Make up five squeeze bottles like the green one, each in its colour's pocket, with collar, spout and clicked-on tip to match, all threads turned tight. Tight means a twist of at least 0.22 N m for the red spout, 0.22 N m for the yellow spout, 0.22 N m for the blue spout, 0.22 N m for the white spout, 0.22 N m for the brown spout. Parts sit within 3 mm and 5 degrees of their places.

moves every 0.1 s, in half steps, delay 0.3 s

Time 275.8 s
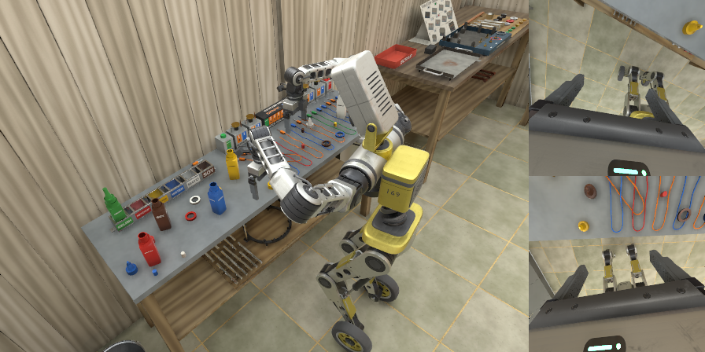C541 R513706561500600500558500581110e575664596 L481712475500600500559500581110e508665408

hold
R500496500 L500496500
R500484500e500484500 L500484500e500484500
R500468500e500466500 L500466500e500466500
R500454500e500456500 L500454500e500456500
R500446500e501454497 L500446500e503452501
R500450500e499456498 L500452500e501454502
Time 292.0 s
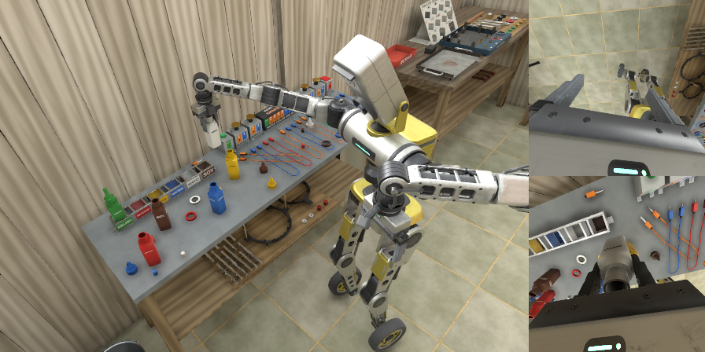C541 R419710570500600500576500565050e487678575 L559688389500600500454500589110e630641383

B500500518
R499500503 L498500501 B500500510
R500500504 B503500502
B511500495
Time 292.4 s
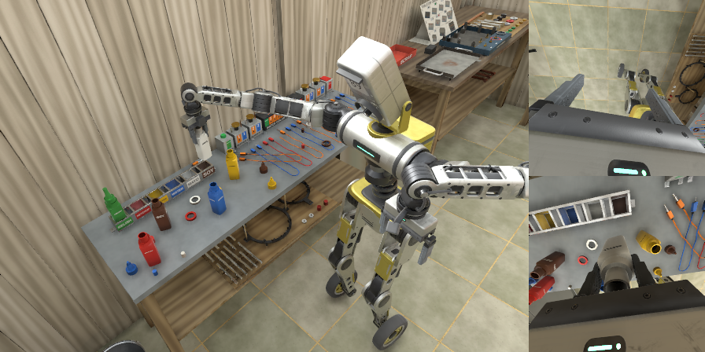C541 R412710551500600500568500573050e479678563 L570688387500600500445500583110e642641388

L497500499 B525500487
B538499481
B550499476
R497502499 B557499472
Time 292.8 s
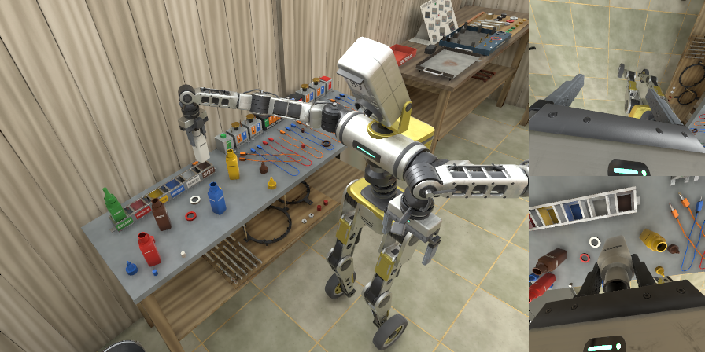C541 R410710549500600500567500574050e477678561 L570687386499600500444500583110e642641388

L497500499 B562498469
B562498469
B560498470
B554499473
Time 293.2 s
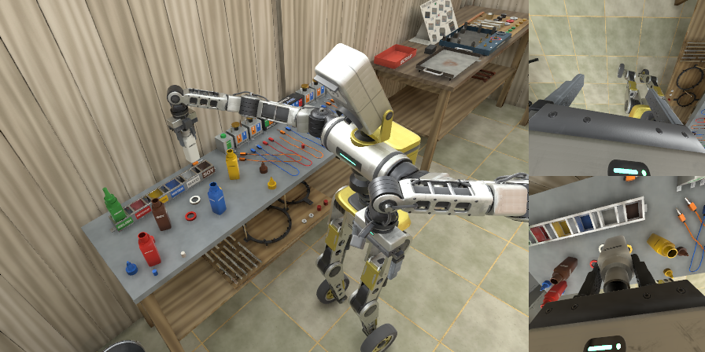C541 R397710550500600500572500569050e466678558 L546687376500600500449500586110e617640374

B546499477
B534499483
R502498499 B521499489
L505498502
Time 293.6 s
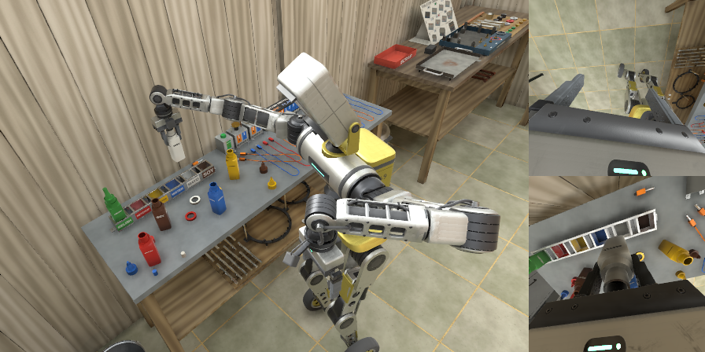C541 R381710553500600500578500562050e450678555 L513688367500600500457500590110e584640358

hold
hold
hold
hold
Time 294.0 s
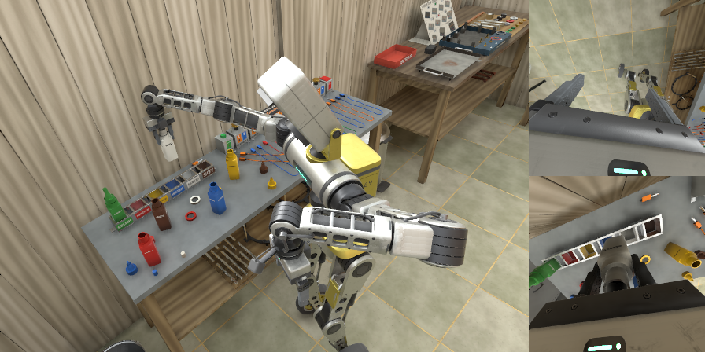C541 R374710555500600500580500560050e443678554 L500688364500600500461500592110e571640353

hold
hold
R508488502
R517486506500498500500
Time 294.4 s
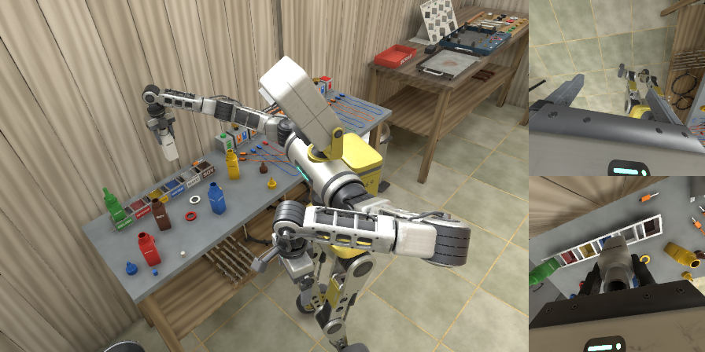C541 R375710555500600500580500560050e444678554 L500688364500600500461500592110e571640353

R536518516500494500500
R551560522500488500500
R546586521499486498500
R530594513499486498500
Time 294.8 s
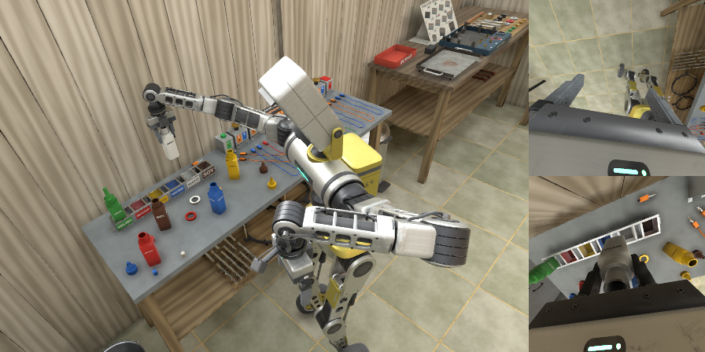C541 R376708555500600500580500560050e445678556 L500688364500600500461500592110e571640353

R515586506499490498500
R507570501
R503548501
R501528502
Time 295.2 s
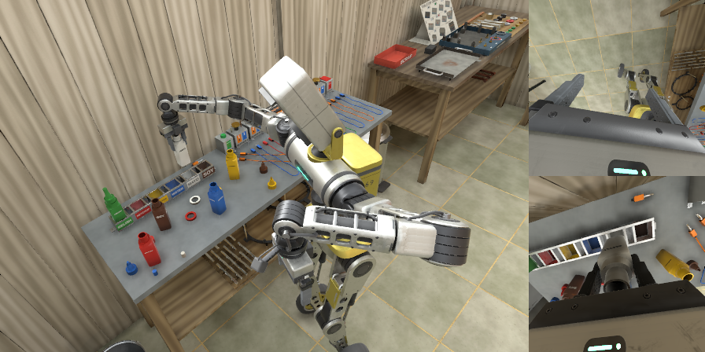C541 R385724559500600500574500567050e455685568 L500687364500600500461500592110e571640353

R500512500
hold
R500500500
hold
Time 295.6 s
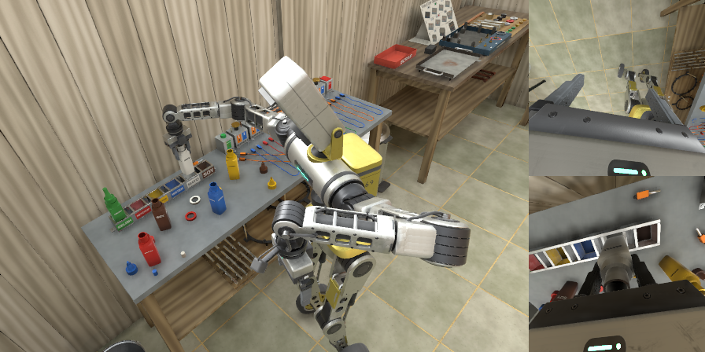C541 R386736560501600500573500569050e457687570 L500687364500600500461500592110e571640353

hold
R496512497501498502500
R494526497
R494540497
R497546499
R500546500
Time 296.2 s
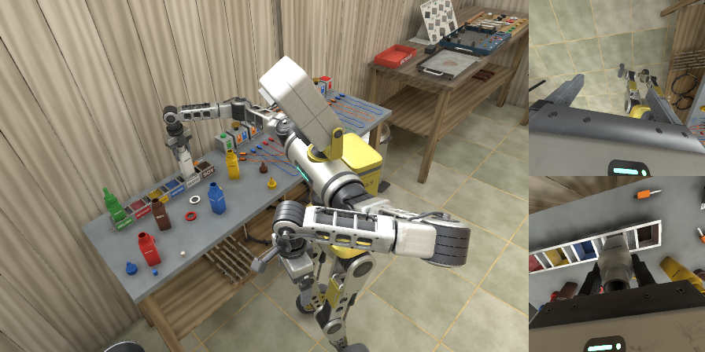C541 R386737559500600500572500569050e457687570 L500687364500600500461500592110e571640353

R500540500
R500530500
R500520500
R500510500
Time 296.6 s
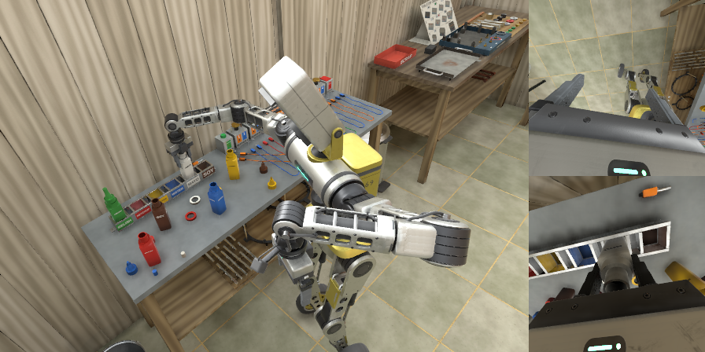C541 R385747559500600500572500569049e457690569 L500687364500600500461500592110e571640353

hold
hold
R500500500500500500513
hold
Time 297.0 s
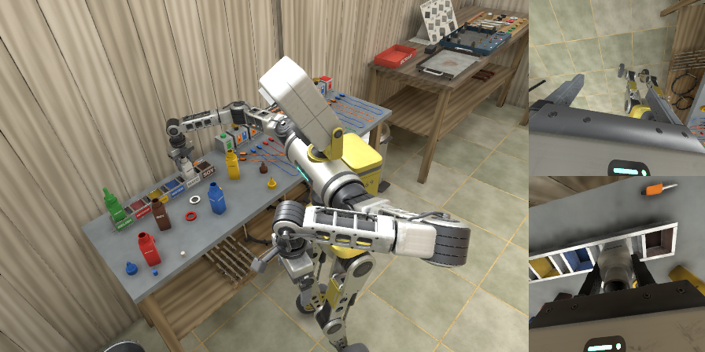C541 R385751559500600500572500569049e457691569 L500687364500600500461500592110e571640353

hold
hold
hold
hold
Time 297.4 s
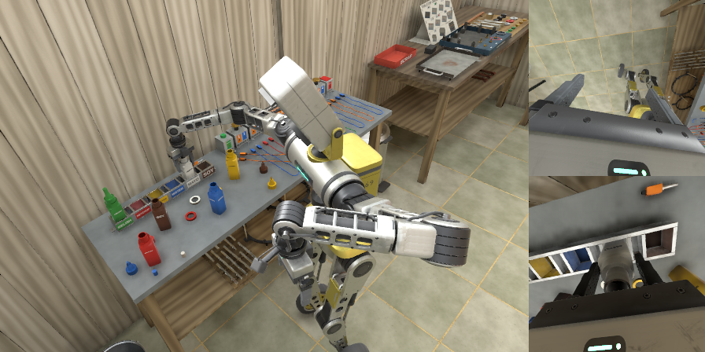C541 R385751559500600500572500569062e457691569 L500687364500600500461500592110e571640353

R500486500
R500468500
R500440500
R501418497500500500506
R511410487498498501500e502472508
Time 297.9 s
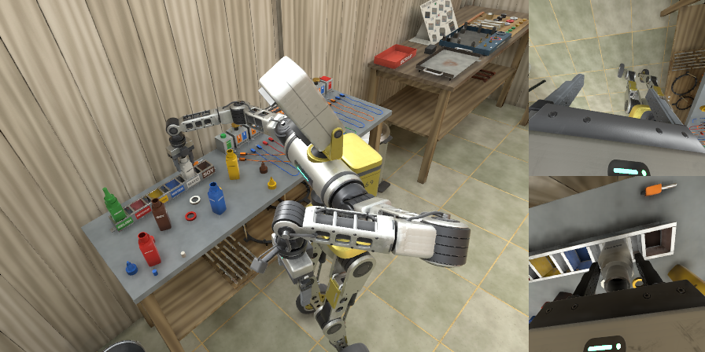C541 R385749559500600500572500569062e457690569 L500687364500600500461500592110e571640353

R524416473500494500500
R540442453500492500500
R556470435500492500500
R565492428499490498500
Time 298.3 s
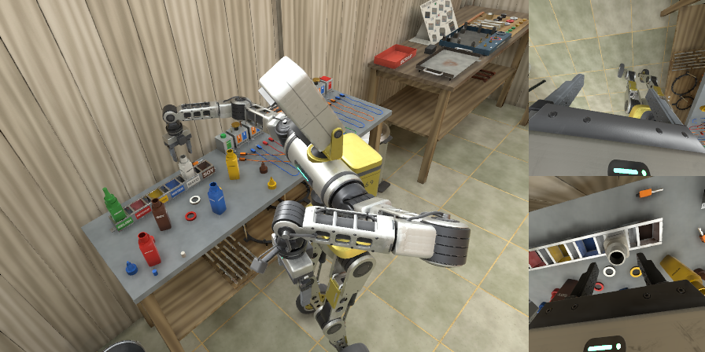C541 R387732557499600500571501570068e457686570 L500687364500600500461500592110e571640353

R566502425499490498500
R565506423499490498500
R567506422499490498500
R567504422499488498500
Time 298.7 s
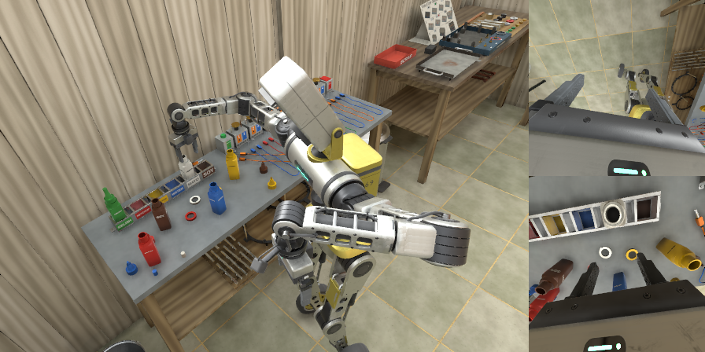C541 R400726542499600500566500575068e464684575 L500687364500600500461500592110e571640353

R565504423500488500500
R562506425500490500500
R557510430499492498500
R549516443499494498500
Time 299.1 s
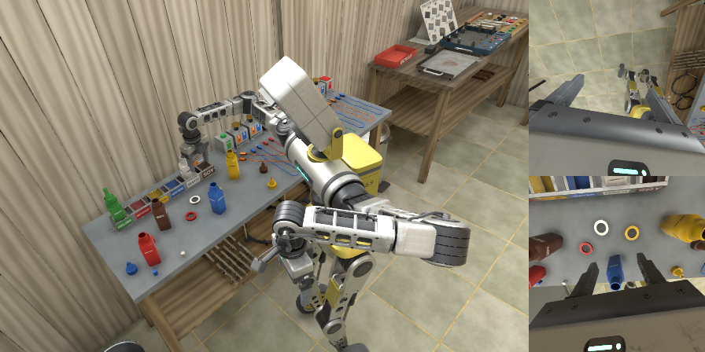C541 R413727527499600501560500580068e465683576 L500687364500600500461500592110e571640353

R536522457497496499500
R521522477
R509518491
R501510497
